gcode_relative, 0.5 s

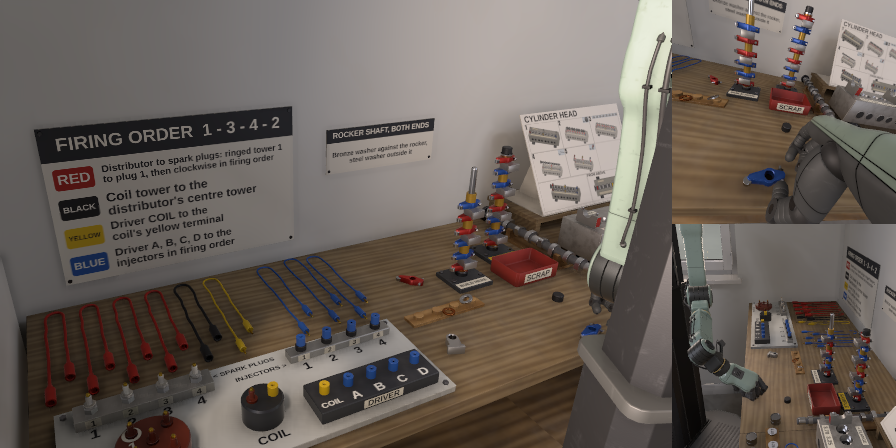R 402 -208 831, -2 34 -94, 100 5 0, 20, tips 22 29 128, 22 84 130, 8 53 89, -13 48 79. Base. Camera -559 438 1501, 91 -6 -41, -6 -100 2

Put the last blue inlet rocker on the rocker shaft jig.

G91 G1 X-1.1 Y19.0 Z-29.9 A0.0 B0.0 C0.0 S12.2
M100 (thumb) 0.0 5.0 0.0
M100 (index) 1.4 -6.9 0.1
